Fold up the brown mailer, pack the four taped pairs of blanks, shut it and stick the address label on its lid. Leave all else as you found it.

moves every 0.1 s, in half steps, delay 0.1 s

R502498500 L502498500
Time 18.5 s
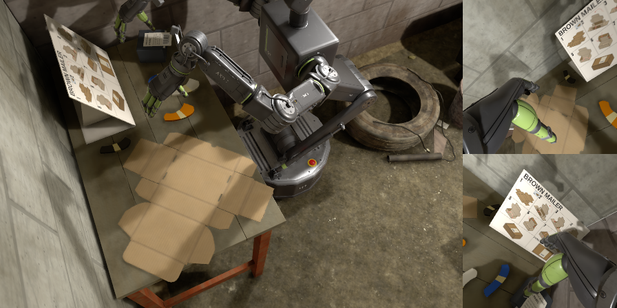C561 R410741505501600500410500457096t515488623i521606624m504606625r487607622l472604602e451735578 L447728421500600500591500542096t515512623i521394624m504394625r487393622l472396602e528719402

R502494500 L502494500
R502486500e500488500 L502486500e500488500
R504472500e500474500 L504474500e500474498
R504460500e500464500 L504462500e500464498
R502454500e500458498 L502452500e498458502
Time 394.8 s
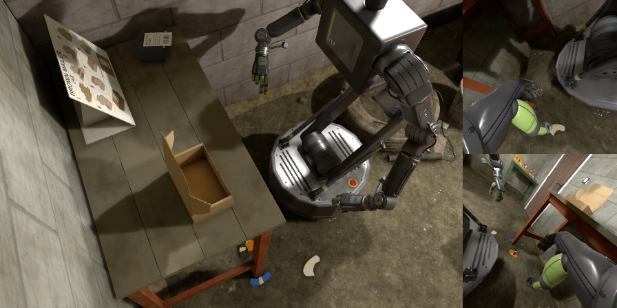C561 R528845529497593463492462408070t515504624i524589625m506589626r490540566l479539559e588770581 L613883396500600500593500462062t515492624i524415625m506414625r490460566l479461560e659781427

B526515500
B537522500
B545527500
B548528500
B547527500
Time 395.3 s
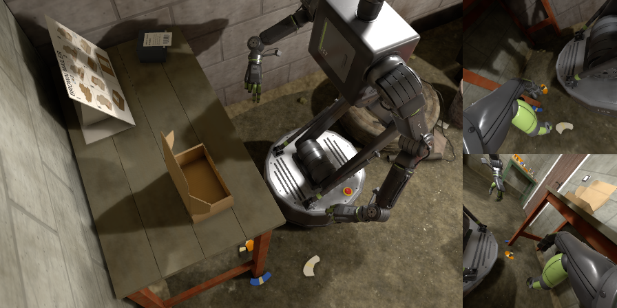C561 R516845511497593463492463408070t515504624i524589625m506589626r490540566l479539559e575770562 L601884379500600500593500462062t515492624i524415625m506414625r490460566l479461560e645781407

B542525500
B532519500
B520512500
hold
hold
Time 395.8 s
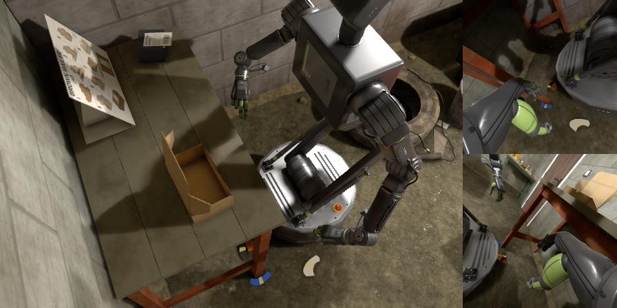C561 R505845494497593463492463407070t515504624i524589625m506589626r490540566l479539559e565770547 L590884361500600501593500462062t515492624i524415625m506414625r490460566l479461560e636781393

hold
hold
hold
hold
hold
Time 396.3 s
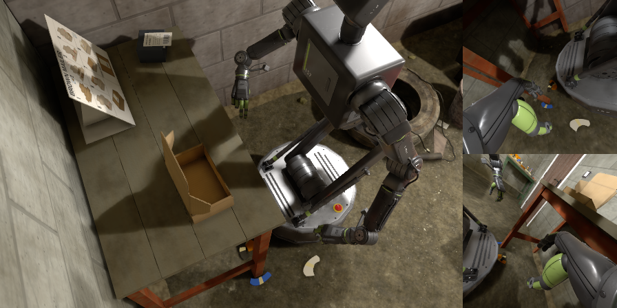C561 R505845495497593463492462408070t515504624i524589625m506589626r490540566l479539559e565770548 L590884362500600500593500462062t515492624i524415625m506414625r490460566l479461560e636781394

hold
hold
R498500500 L498500500
R498506498e500506500 L498506500e500506500
R498514498e502514500 L498514498e500514500
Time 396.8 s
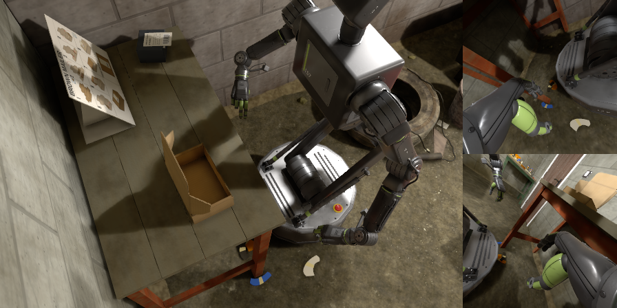C561 R505846495497593463492462408070t515504624i524589625m506589626r490540566l479539559e565770547 L590884362500600500593500462062t515492624i524415625m506414625r490460566l479461560e636782393

R500520498e502522500 L500520498e502522500
R500526500e502528502 L500526498e502528502
R500532500e502534502 L500532500e502534502
R498538500e500538500 L498538500e500540500
R498544498e500542498 L498544500e498542498
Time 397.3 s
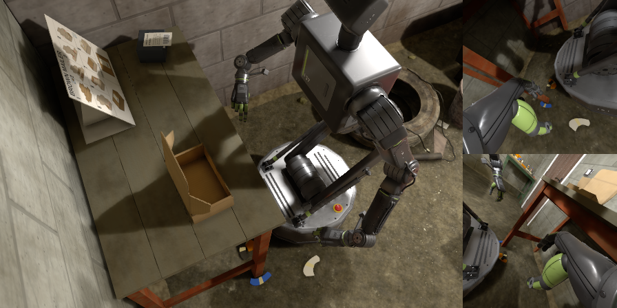C561 R505853495497593463492463408070t515504624i524589625m506589626r490540566l479539559e565779547 L590891362500600500593500462062t515492624i524415625m506414625r490460566l479461560e636790393

R500550498e498546496 L500550498e494544498
R500550500e500546496 L500550498e494546498
R500542500e502542500 L498544500e500542500
R498540500e502540500 L498540500e502540502
R498540500e500540500 L500540500e500540502
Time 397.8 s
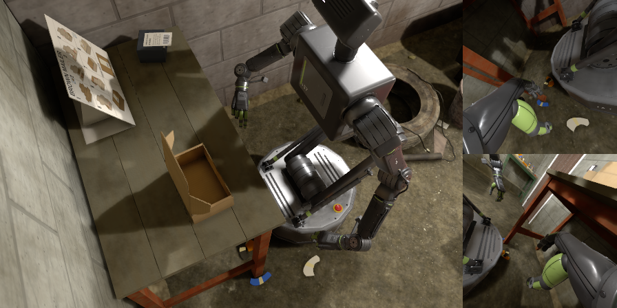C561 R505866495497593463492462408070t515504624i524589625m506589626r490540566l479539559e565791547 L590904362500600500593500462062t515492624i524415625m506414625r490460566l479461560e635802393

R498540498e500540500 L500540500e500540500
R500536498e502538502 L500538498e502540502
R500538500e502540502 L500538498e502540502
R500542500e500540500 L500540500e500540500
R498540498e500540500 L500540500e500540500
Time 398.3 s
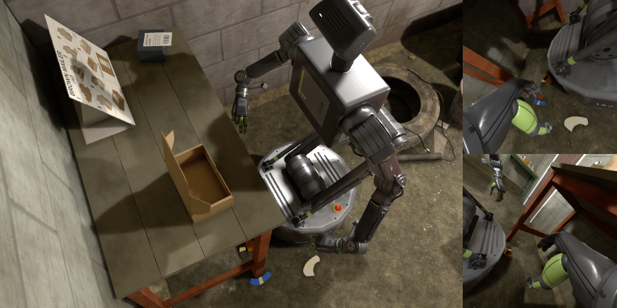C561 R505878495497593463492463408070t515504624i524589625m506589626r490540566l479539559e565802547 L590916362500600500593500462062t515492624i524415625m506414625r490460566l479461560e635814393

R498536498e502540500 L498538500e502540502
R498540500e502540500 L498540500e500540500
R500540500e502540500 L500540500e500540500
R500538498e502538500 L500538498e502540500
R500538500e502538502 L500538500e502540502
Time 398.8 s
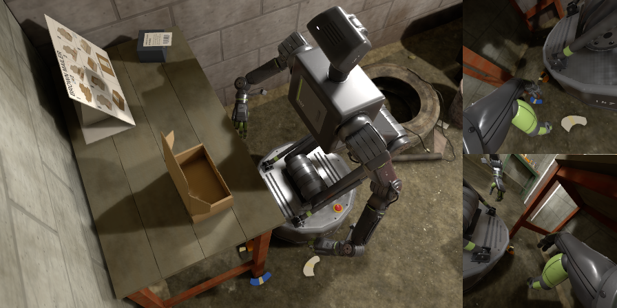C561 R505889495497593463492462408070t515504624i524589625m506589626r490540566l479539559e565813547 L590927362500600500593500462062t515492624i524415625m506414625r490460566l479461560e635825393

R500538500e502538502 L500538500e502540502
R500540500e502540500 L500542500e500540500
R498540500e502540500 L500540500e500540500
R498538498e502540500 L498538498e502540500
R498540498e502542500 L500540500e500542500
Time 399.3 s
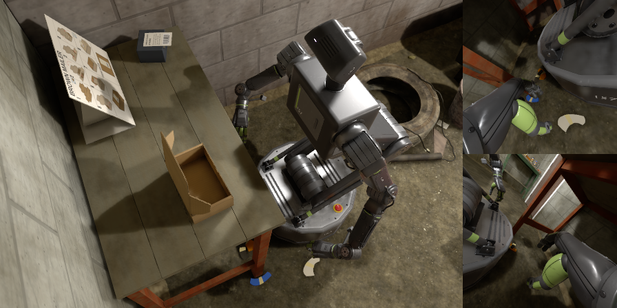C561 R505900495497593463492462408070t515504624i524589625m506589626r490540566l479539559e565825547 L590938362500600500593500462062t515492624i524415625m506414625r490460566l479461560e635836393

R500540500e502540500 L500540500e500540502
R500538500e502538502 L500538500e502540502
R500540500e502540502 L498540500e502540500
R500542500e502542500 L500542500e500542500
R500540498e502542500 L500540498e500542500
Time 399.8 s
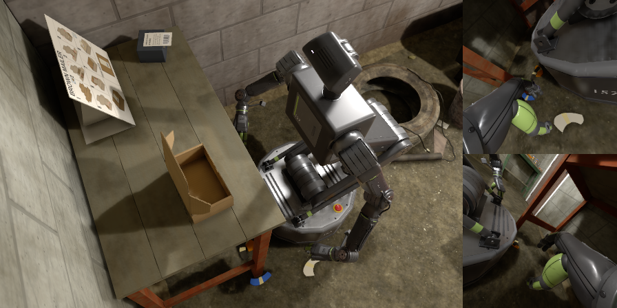C561 R505911495497593463492463408070t515504624i524589625m506589626r490540566l479539559e565836547 L590949362500600500593500462062t515492624i524415625m506414625r490460566l479461560e635847393

R498540498e502542500 L500540500e500542502
R498540500e502540502 L498540500e502540502
R500540500e502540500 L500540500e502540500
R500540500e502540500 L500540498e500540500
R500540500e502540500 L500540500e500540500
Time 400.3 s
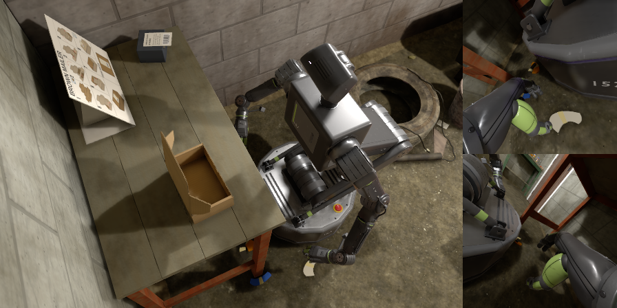C561 R505923495497593463492462408070t515504624i524589625m506589626r490540566l479539559e565847547 L590961362500600500593500462062t515492624i524415625m506414625r490460566l479461560e635859393

R498540500e500540500 L498540500e500542500
R500538500e502540502 L500540500e502540502
R500540500e502540502 L500540500e502542502
R500538500e502540502 L500538500e504540502
R500532498e502538504 L500532500e506538504
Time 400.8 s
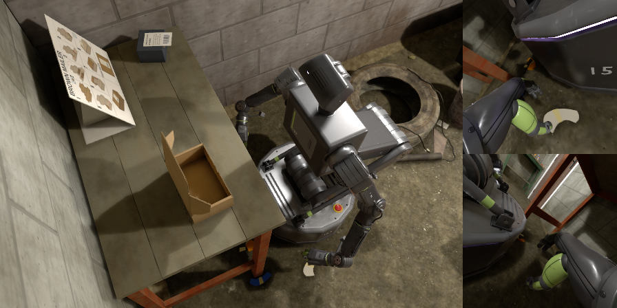C561 R505934495497593463492462408070t515504624i524589625m506589626r490540566l479539559e565859547 L590972362500600500593500462062t515492624i524415625m506414625r490460566l479461560e635870393

R500526500e504532504 L500526500e508534504
R498520500e502524502 L500520500e506524502
R498512500e500514500 L500514500e502514500
R500506500
hold
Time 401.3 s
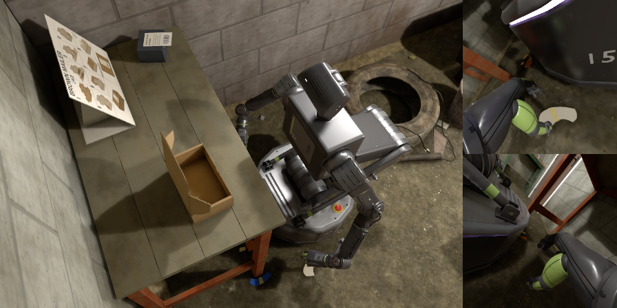C561 R505939495497593463492463408070t515504624i524589625m506589626r490540566l479539559e565864548 L590978362500600500593500462062t515492624i524415625m506414625r490460566l479461560e636875393

R500502498
hold
hold
L500534492t500501500i500498500m500499500
L500564486
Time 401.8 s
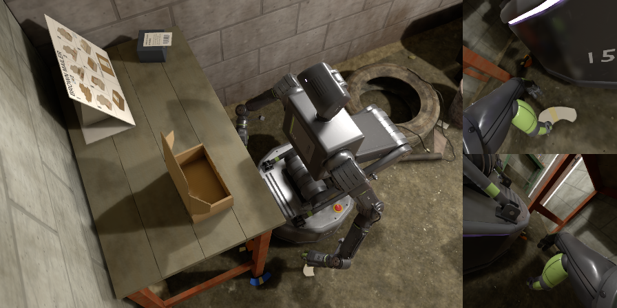C561 R505940495497593463492462408070t515504624i524589625m506589626r490540566l479539559e565864547 L590981362500600500593500462062t515492624i524415625m506414625r490460566l479461560e634877392

L498566488
L498554494t500501500
L500544498
L502532500
L502518500
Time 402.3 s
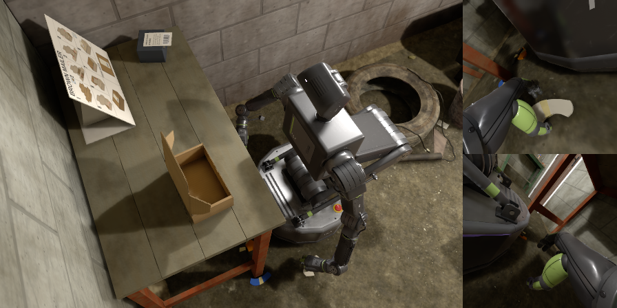C561 R505940495497593463492463408070t515504624i524589625m506589626r490540566l479539559e565864547 L590995360500600500593500463064t515493624i524413625m506414625r490460566l479461560e618882382

hold
L500500502
hold
hold
L500500500500498500500
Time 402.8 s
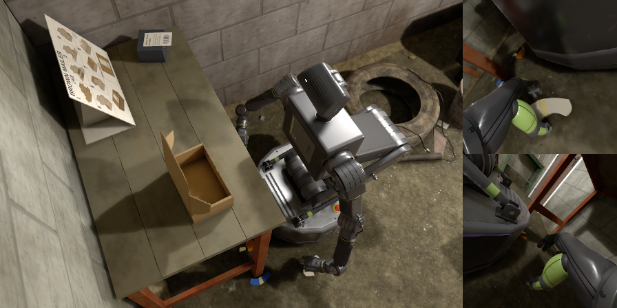C561 R505940495497593463492463408070t515504624i524589625m506589626r490540566l479539559e565864547 L590995360500600500593500463065t515493624i524413625m506414625r490460566l479461560e616882381

hold
hold
L500504500
L500508500
L500508500
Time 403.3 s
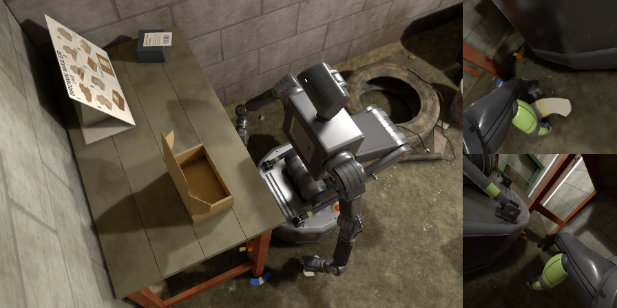C561 R505940495497593463492463408070t515504624i524589625m506589626r490540566l479539559e565864547 L590996360500600500593500463065t515493624i524413625m506414625r490460566l479461560e615882380

L500506500
L500500500m500499501
hold
L500500500
hold
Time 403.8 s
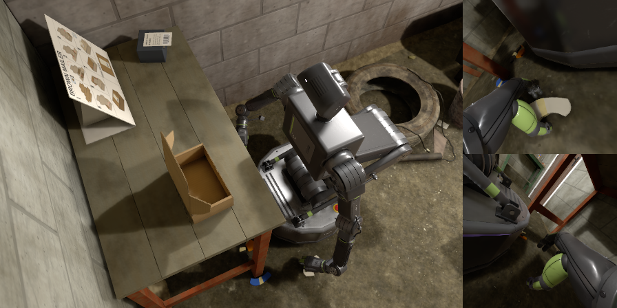C561 R505940495497593463492462408070t515504624i524589625m506589626r490540566l479539559e565864547 L590997360500600500593501463065t515493624i524413625m506413625r490460566l479461560e614882379

hold
Lm500499501
hold
L500500500
Lt500497500i500503500m500502500
L500500500t500494500i500506500m500505500
hold
Lt500495500i500505500m500505500
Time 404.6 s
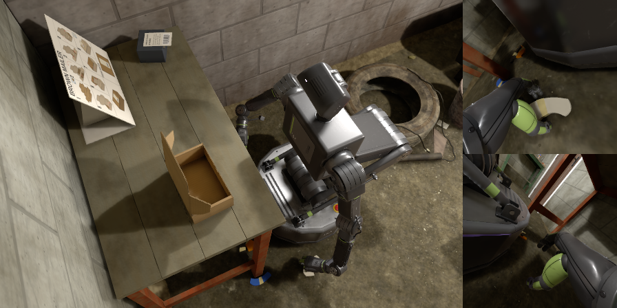C561 R505940495497593463492463408070t515504624i524589625m506589626r490540566l479539559e565864547 L590997360500600500593501463056t515489624i524418625m506416625r490460566l479461560e614882379

Lt500495500i500505500m500505500
Li500505500m500505500
L500500500t500496500i500505500m500505500
Lt500496500i500505500m500505500
Li500505500m500505500
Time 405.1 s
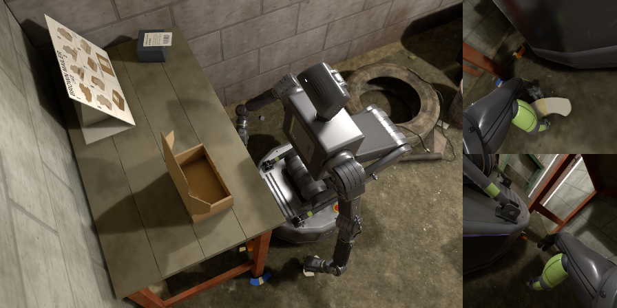C561 R505940495497593463492463408070t515504624i524589625m506589626r490540566l479539559e565864547 L590997360500600500593500463044t515483624i524426625m506421626r490460566l479461560e614882380

Lt500497500i500505500m500506500
Lt500496500i500505500m500506500
Lt500501500i499500500m500506499
Lt500497500i499501500m500502499r500500499
Lt500492499i499503500m500503499r500500498l500499498
Lt501487498i500505499m500504499r500500497l501500497
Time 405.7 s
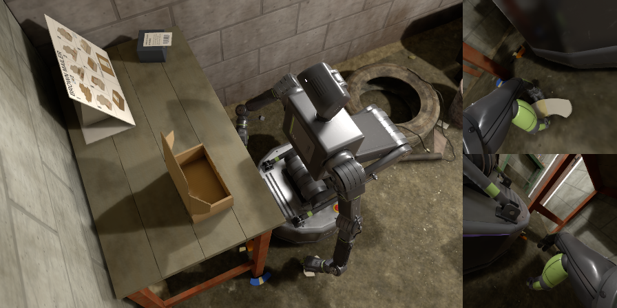C561 R505940495497593463492463408070t515504624i524589625m506589626r490540566l479539559e565864547 L590997360500600500593500463040t515482624i523429625m506425625r490460566l479461560e614882380

Lr500500497l501500497
Lt501488498i500507499m500507499r500500497l501500497
Li499507499r500500497
Lr500500497l500500498
Lr500500497l500500498
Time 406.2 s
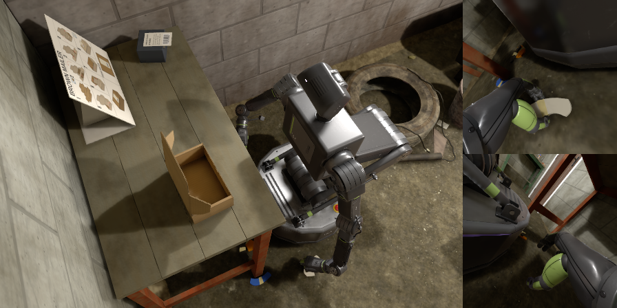C561 R505940495497593463492463408070t515504624i524589625m506589626r490540566l479539559e565864547 L590997360500600500593500463037t515480624i524430626m507426626r491460561l480461555e614882380

L502492500
L500480500r499499497l500499498
L500468500
L500458498
L500448496r500499499l500499499
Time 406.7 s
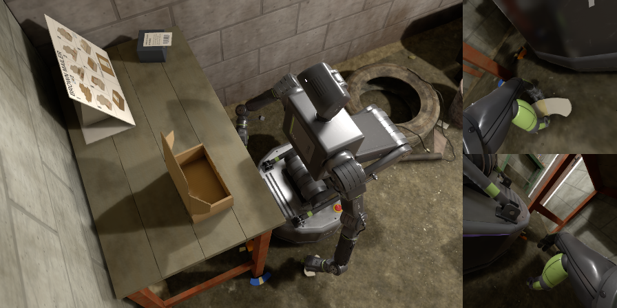C561 R505940495497593463492463408070t515504624i524589625m506589626r490540566l479539559e565864547 L590992360500600500593500463037t515480624i524430626m507426626r490460558l479460553e624880386

L500438494
L504426492
L504418488r500499499l500499499
L502440492
L500474496
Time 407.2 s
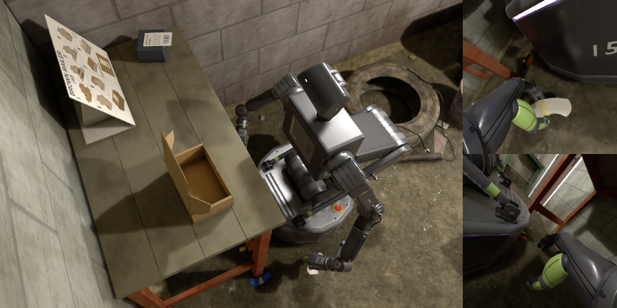C561 R505940495497593463492462408070t515504624i524589625m506589626r490540566l479539559e565864547 L591973358500600500593500463037t515480624i524430626m507426626r490459557l478458551e640873392

Lr499498499
hold
hold
hold
R500498500
R500492500e502494500 L500492500e502492502
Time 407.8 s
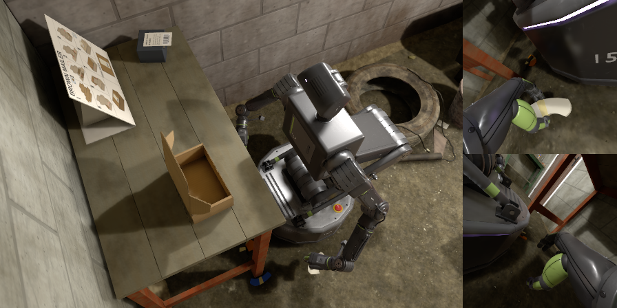C561 R505940495497593463492463408070t515504624i524589625m506589626r490540566l479539559e565864547 L591972358500600500593500463037t515480624i524430626m507426626r489457556l478458551e640873392

R500484500e502484500 L500484500e502484502
R500474500e500474500 L500474500e500474500
R498466500e500466500 L498466500e500466500
R498458498e502460500 L500458500e502460502
R500450498e504456504 L500450500e506456504
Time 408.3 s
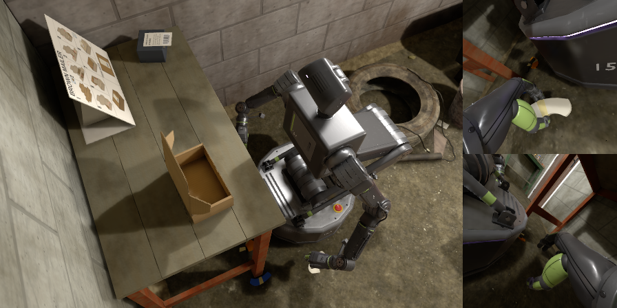C561 R505932495497593463492463408070t515504624i524589625m506589626r490540566l479539559e566857547 L591964358500600500593500463037t515480624i524430626m507426626r489457556l478458551e640865392

R500452500e504456504 L500452500e506456502
R500458500e502458500 L500458500e502458500
R500458500e502458500 L500458500e502458502
R500460500e502460500 L498460500e500460502
R500460500e502460500 L500460500e502460502
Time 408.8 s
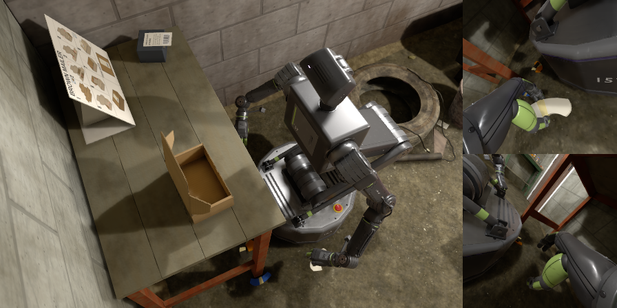C561 R505919495497593463492463408070t515504624i524589625m506589626r490540566l479539559e566845548 L591951358500600500593500463037t515480624i524430626m507426626r489457556l478458551e641854392

R500460498e500460500 L500460500e502460500
R500462498e500460500 L500460500e500460500
R500460500e500460500 L500460500e500460502
R498460500e502460498 L500460500e500460502
R498458500e502460500 L500458500e502458500
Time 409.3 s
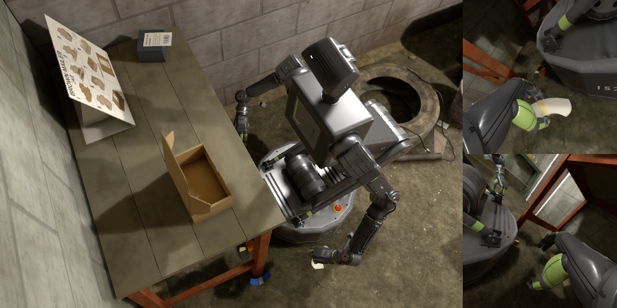C561 R505909495497593463492463408070t515504624i524589625m506589626r490540566l479539559e566834548 L591940358500600500593500463037t515480624i524430626m507426626r489457556l478458551e641843392

R500460500e502460500 L498460500e500460500
R500458500e502458500 L500458498e502458502
R500460498e500460500 L500460500e500460500
R500460498e500460500 L500460500e500460500
R498460500e500460500 L498460500e500460500
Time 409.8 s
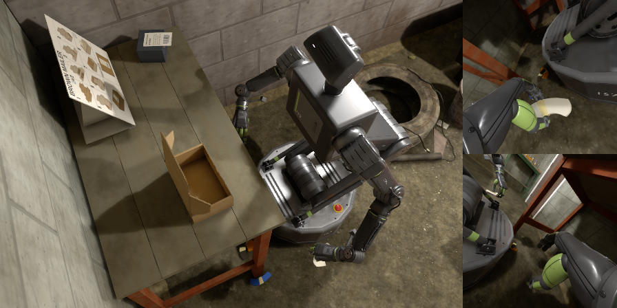C561 R505897495497593463492463408070t515504624i524589625m506589626r490540566l479539559e566823548 L591929358500600500593500463037t515480624i524430626m507426626r489457556l478458551e641832392

R498460500e502460500 L498460500e500460502
R500460500e502460500 L500460500e500460502
R500460500e502460500 L500460498e500460500
R500460500e502460500 L500458498e502458500
R498460498e502460500 L500460500e502460502
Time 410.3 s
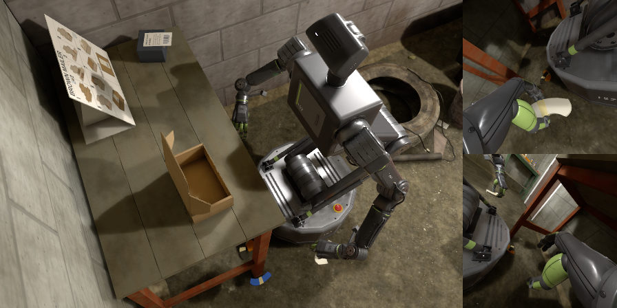C561 R505887495497593463492463408070t515504624i524589625m506589626r490540566l479539559e566812548 L591918358500600500593500463037t515480624i524430626m507426626r489457556l478458551e641821392

R498462498e500462500 L500462500e500460502
R500468500e500464496 L500468500e496462500
R500476500e498468494 L498476500e492468498
R498486498e498482496 L498486500e494482500
hold
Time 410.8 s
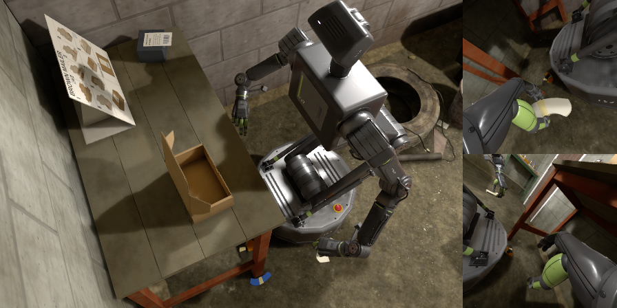C561 R505879495497593463492463408070t515504624i524589625m506589626r490540566l479539559e565804547 L591911358500600500593500463037t515480624i524430626m507426626r489457556l478458551e640812392

R500498500
hold
hold
hold
L498462466506498504500
L497426434512496506500
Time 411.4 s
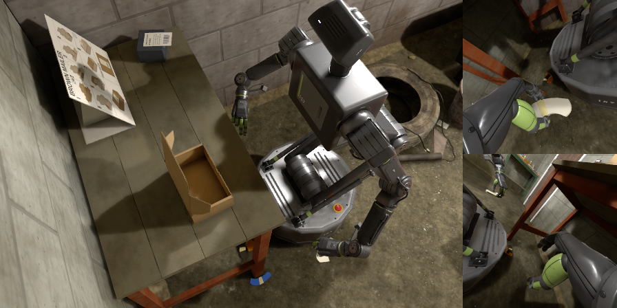C561 R505879495497593463492463408070t515504624i524589625m506589626r490540566l479539559e565804547 L591910358500600501593501463037t515480624i524430626m507426626r489457556l478458551e641812390

L495414424516496508500
L493416430516494508500
L489416434516494508500
L487418440516496508500
L484418444516496510500
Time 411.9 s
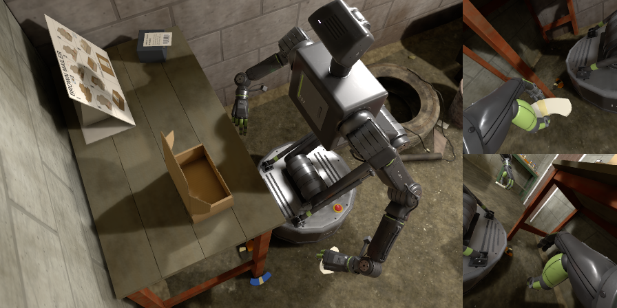C561 R505879495497593463492463408070t515504624i524589625m506589626r490540566l479539559e565804547 L589887339491599515594513469037t515480624i524430626m507426626r489457556l478458551e644807376

L482418448516494510500
L480420454516494508500
L478420456516496508500
L478420460516496508500
L476420462516494508500
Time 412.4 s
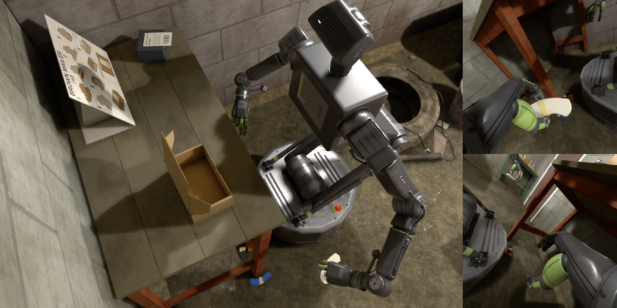C561 R505879495497593463492463408070t515504624i524589625m506589626r490540566l479539559e565804547 L584865327482594529593525475037t515480624i524430626m507426626r489457556l478458551e644802365

L474422466516494508500
L474422468516496508500
L472422470516496508500
L470422472516494508500
L468424476516494508500e492484472
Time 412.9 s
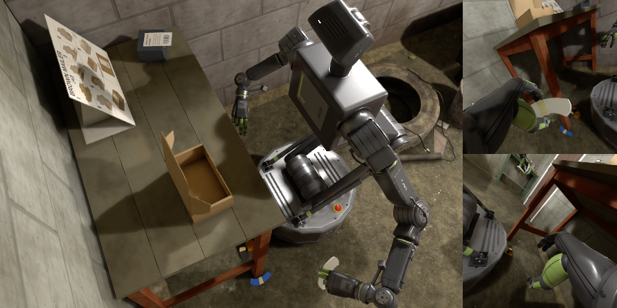C561 R505879495497593463492463408070t515504624i524589625m506589626r490540566l479539559e565804547 L576843318473587541592536484037t515480624i524430626m507426626r489457556l478458551e641799356

L468422478514496510500
L466422480514496510500
L464424482516496506500
L462420486514502498500
L458416490512508490500
